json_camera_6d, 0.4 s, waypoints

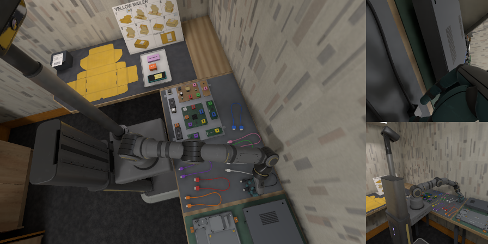R 312 319 790, -35 46 82, 21 89 -40, 11, tips 13 22 104, 13 56 106, 6 37 63. Base. Camera 903, -12 -39 -91
{"arm": {"position": [0.312, 0.319, 0.790], "rotation": [0.912, -0.035, 0.408, 0.214, 0.890, -0.403], "gripper": 0.011, "thumb": [0.013, 0.022, 0.104], "index": [0.013, 0.056, 0.106], "middle": [0.006, 0.037, 0.063]}, "base": [0.000, 0.000, 0.000]}

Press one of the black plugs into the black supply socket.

{"arm": {"position": [0.312, 0.322, 0.796], "rotation": [0.913, -0.035, 0.407, 0.214, 0.890, -0.403], "gripper": 0.002, "thumb": [0.013, 0.029, 0.104], "index": [0.014, 0.047, 0.106], "middle": [0.006, 0.037, 0.063]}, "base": [0.000, 0.000, 0.000]}
